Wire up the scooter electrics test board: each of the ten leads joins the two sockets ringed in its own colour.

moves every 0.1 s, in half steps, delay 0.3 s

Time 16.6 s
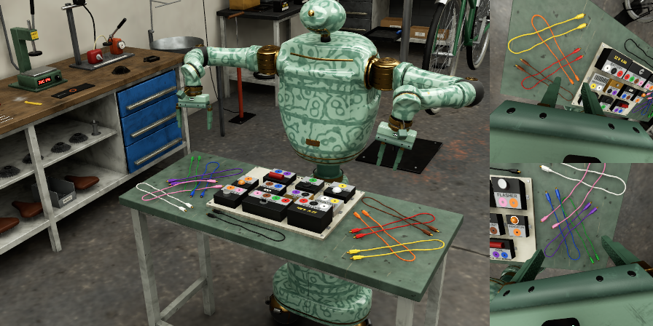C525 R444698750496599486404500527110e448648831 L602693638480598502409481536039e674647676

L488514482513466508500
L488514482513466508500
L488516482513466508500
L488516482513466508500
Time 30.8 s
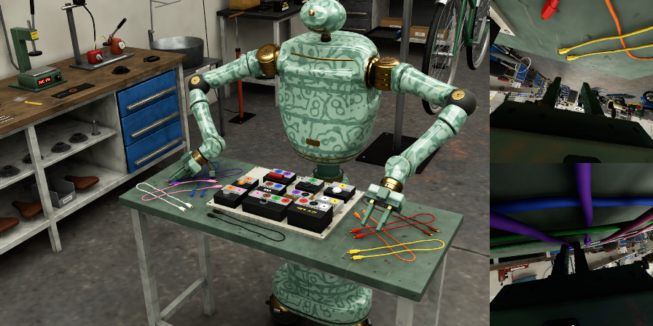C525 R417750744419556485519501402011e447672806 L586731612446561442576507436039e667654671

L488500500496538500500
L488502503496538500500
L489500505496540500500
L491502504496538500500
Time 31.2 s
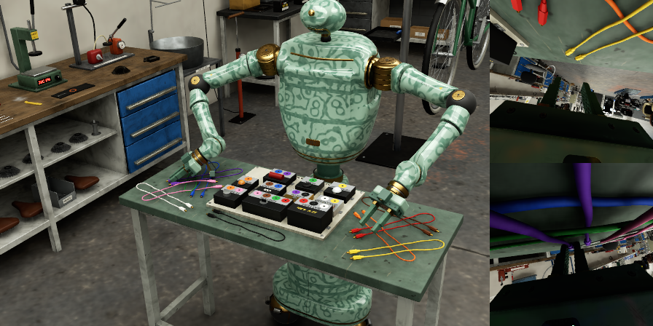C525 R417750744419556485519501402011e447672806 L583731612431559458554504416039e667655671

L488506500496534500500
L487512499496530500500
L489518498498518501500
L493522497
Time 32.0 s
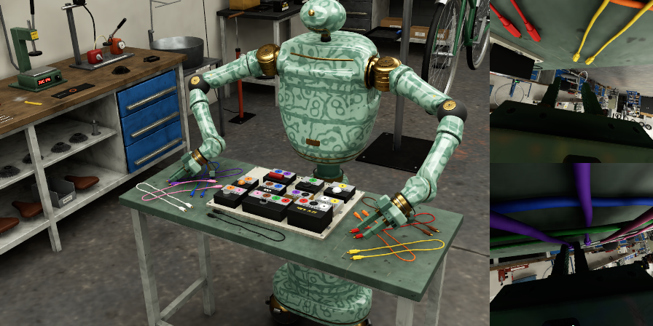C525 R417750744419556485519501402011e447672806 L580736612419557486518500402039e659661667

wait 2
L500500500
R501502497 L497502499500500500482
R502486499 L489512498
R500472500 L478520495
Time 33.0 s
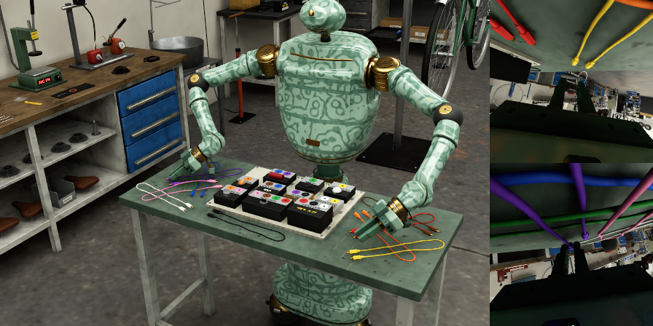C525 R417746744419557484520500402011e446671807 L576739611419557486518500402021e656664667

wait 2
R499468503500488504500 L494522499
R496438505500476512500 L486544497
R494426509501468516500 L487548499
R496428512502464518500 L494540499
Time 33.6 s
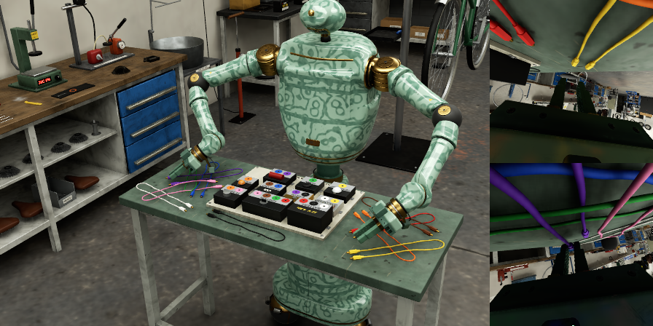C525 R417746744419557484520500402011e446670808 L576740611419557485518500402021e655665666

R497426514502464518500 L500530500
R500426514502464518500 L500520500499500498478
R500428514501464516500
R503428515503464515500 L500502500500500500500
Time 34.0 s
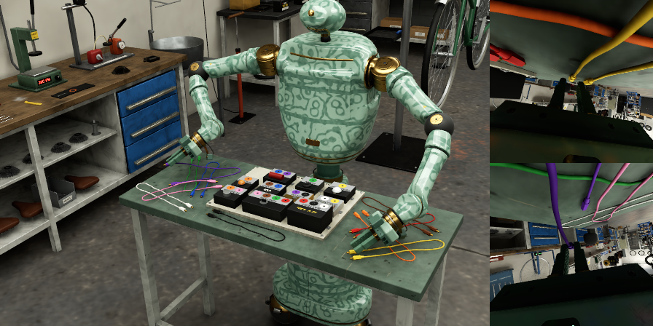C525 R416730745420548465543505410011e446662820 L574749611419557486518500402021e650672666

R505428516503464515500
R508428516501464516500
R511426517501464516500e550468577
R512426518503464515500
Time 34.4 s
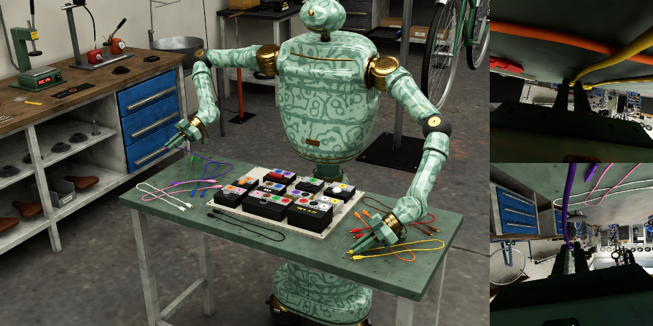C525 R416715748427540446564513424011e451653836 L574751611419557486517500402011e648673666

R515428516503464515500
R520428516503462515500
R523426516501462513500
R525428517501462513500
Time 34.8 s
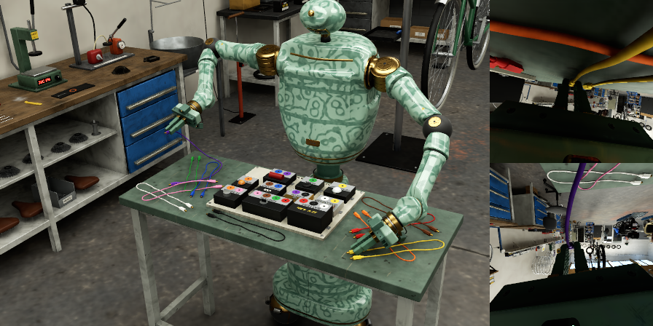C525 R418699752439534429579523443011e462646852 L574751611419557486517500402011e648674666

R529426515501462513500
R533426514500462512500
R535426513500462512500
R538428514500462512500
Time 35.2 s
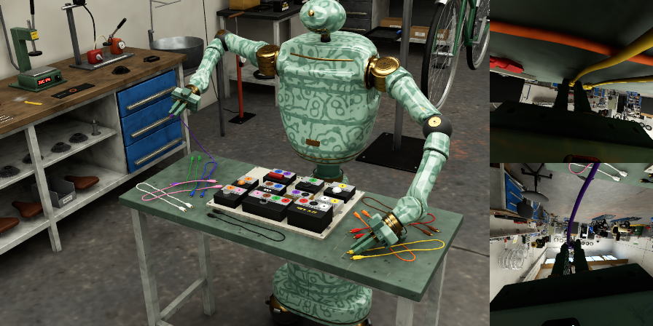C525 R423684756458530415589532467011e473640863 L574751611419557486517500402011e648674666

R541426512499462513500
R545426511499460513500
R547426510499460510500
R549424509499462510500
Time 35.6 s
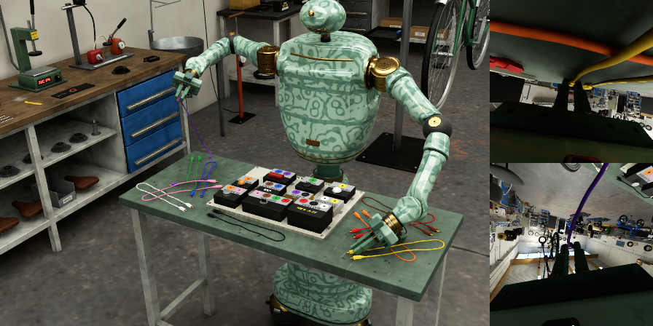C525 R431669759479529407591541492011e483645869 L574751611419557486517500402011e648674666

R550424508499462510500
R552426507497460509500
R553426504497460509500
R554424503497460509500
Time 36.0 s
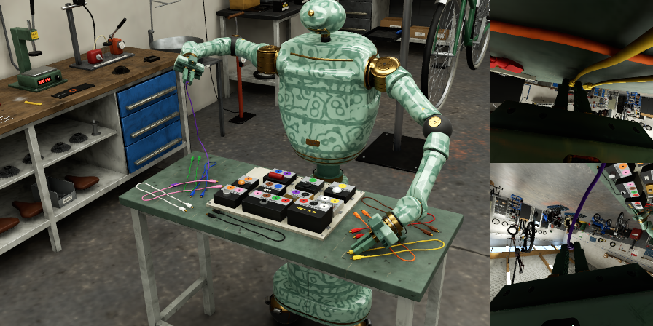C525 R441654762503529404586548517011e485648870 L574751611419557486517500402011e648674666

R555424505497462509500
R555424505497462509500
R554424503497460509500
R554424503495460510500
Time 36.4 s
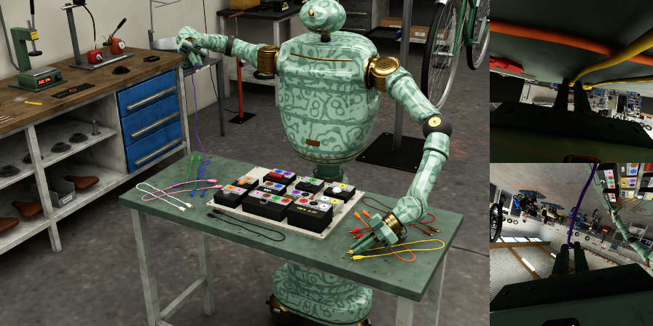C525 R452638763528528408574555540011e480648868 L574751611419557486517500402011e648674666

R554422503495462510500
R552420502495462510500
R547420503495462510500
R542422502494464509500
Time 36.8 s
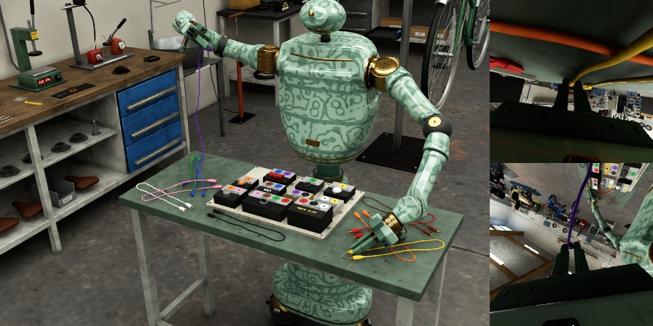C525 R464622764550529419556561556011e471646861 L574751611419557486517500402011e648674666

R536422500494474506500
R528428499497488502500
R519436500
R512446500
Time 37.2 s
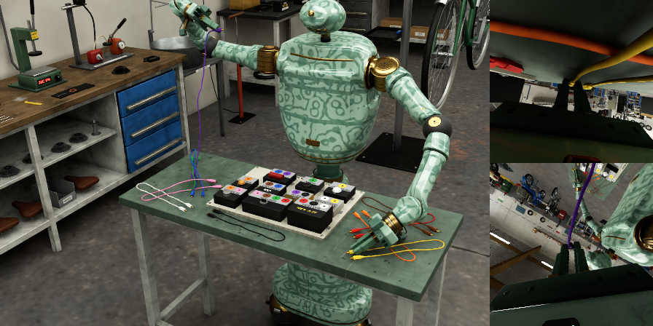C525 R473605765568531433535566566011e458643847 L574751611419557486517500402011e648674666

R504458500500500500500
R502472499
R502498499
R500524500
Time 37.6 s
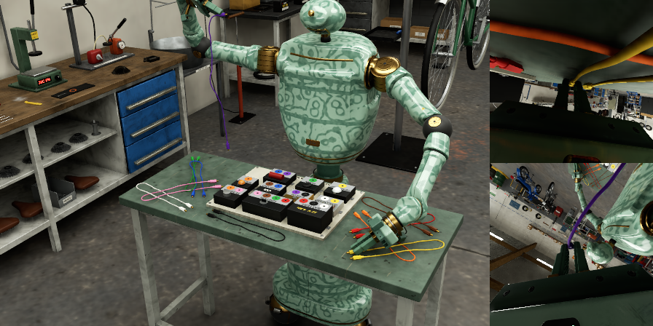C525 R477593765570531435532567567011e450640834 L574751611419557486517500402011e648674666

R500552500
R499568498
R500566500
R500552500
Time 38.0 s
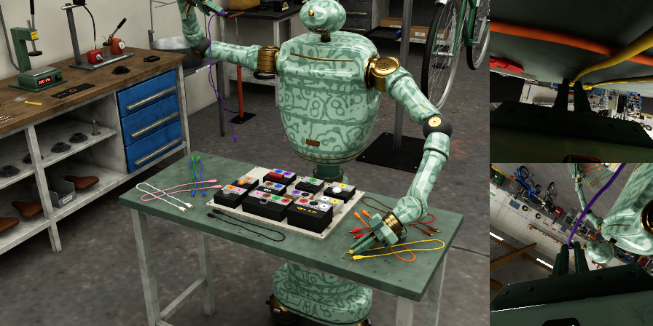C525 R477594765570531435532567567011e450639833 L574751611419557486517500402011e649674666

R500528500
R500510500
hold
hold
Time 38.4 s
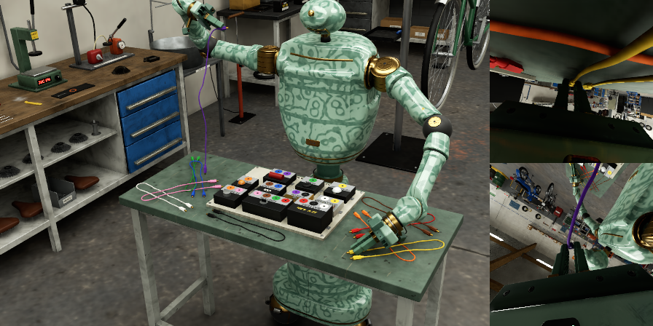C525 R477607765570531435532567566011e457642846 L574751611419557486517500402011e648674666

hold
hold
hold
hold
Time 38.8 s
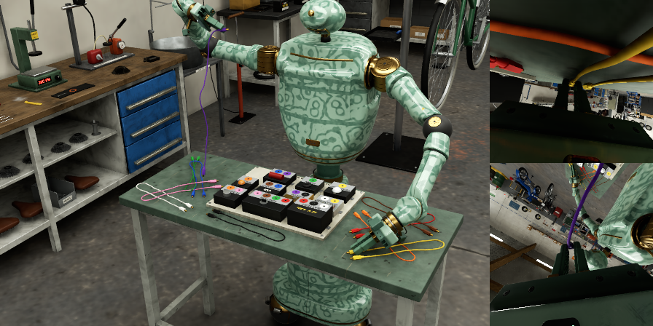C525 R477607765570531435532567567011e457643847 L574751611419557486517500402011e648674666

hold
hold
hold
hold
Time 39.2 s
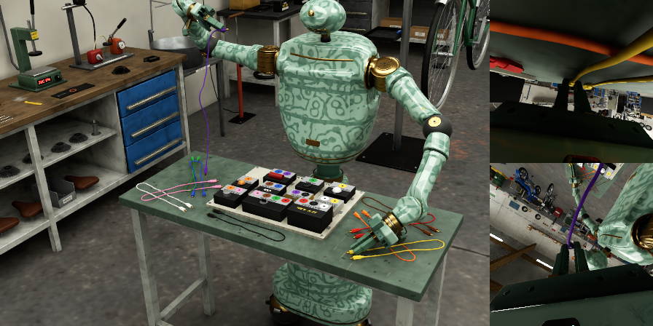C525 R477607765570531435532567567011e457643847 L574751611419557486517500402011e648674666

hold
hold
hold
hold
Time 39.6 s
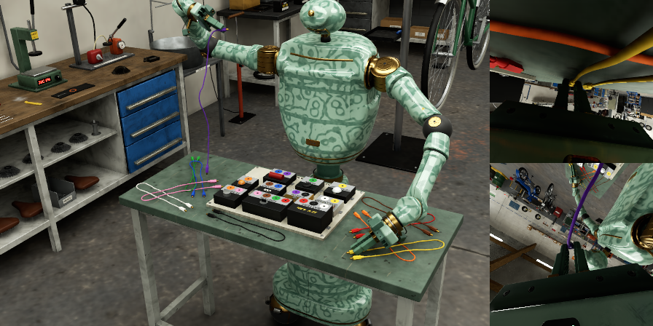C525 R477607765570531435532567567011e457643847 L574751611419557486517500402011e648674666

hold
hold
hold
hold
